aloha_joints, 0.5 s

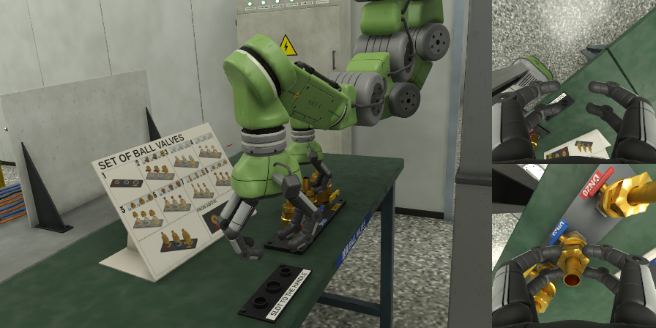R joints -53 -10 30 84 133 131 145, 302 98 88, -1 0 -100, 76 65 0, 26, tips 19 -23 130, 18 19 130, -18 20 130, -18 -21 130. L joints 83 -4 63 54 120 148 -96, 134 642 220, 0 0 -100, 67 74 0, 37, tips 19 27 130, 18 -26 131, -18 -26 130, -18 26 131. Torso joints 848. Base. Camera -140 1168 532, 48 -83 -29, -87 -48 -8
[1.452, -0.069, 1.091, 0.944, 2.090, 2.586, -1.670, 0.29, 0.019, 0.027, 0.130, 0.018, -0.026, 0.131, -0.018, -0.026, 0.130, -0.018, 0.026, 0.131, -0.923, -0.169, 0.517, 1.463, 2.319, 2.282, 2.527, 0.21, 0.019, -0.023, 0.130, 0.018, 0.019, 0.130, -0.018, 0.020, 0.130, -0.018, -0.021, 0.130, 0.848, 0.000, 0.000, 0.000]

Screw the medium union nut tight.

[1.453, -0.069, 1.091, 0.943, 2.091, 2.586, -1.670, 0.29, 0.019, 0.026, 0.130, 0.018, -0.027, 0.131, -0.018, -0.026, 0.130, -0.018, 0.026, 0.131, -0.925, -0.159, 0.496, 1.480, 2.313, 2.292, 2.710, 0.09, 0.019, -0.023, 0.131, 0.018, 0.018, 0.130, -0.018, 0.019, 0.130, -0.018, -0.020, 0.130, 0.848, 0.000, 0.000, 0.000]
